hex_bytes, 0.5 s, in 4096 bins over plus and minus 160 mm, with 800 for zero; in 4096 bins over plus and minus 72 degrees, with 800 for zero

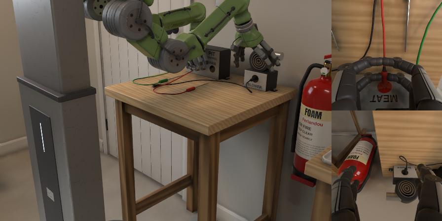R 322 314 1285, 38 88 28, -67 6 74, 126, tips 18 -74 147, 18 74 147, -18 74 147, -18 -74 147. L 125 423 1611, -2 100 -2, -65 0 76, 0, tips 19 -4 128, 18 -13 128, -18 -15 130, -18 6 129. Base. Camera 454, 0 36 93, 100 1 0

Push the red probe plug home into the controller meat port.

80D7FF7ED80080080000080080080080080080080080080080080080072380A7DD7FE7EE800FFF8008008008008008008008008008008008007FB800801
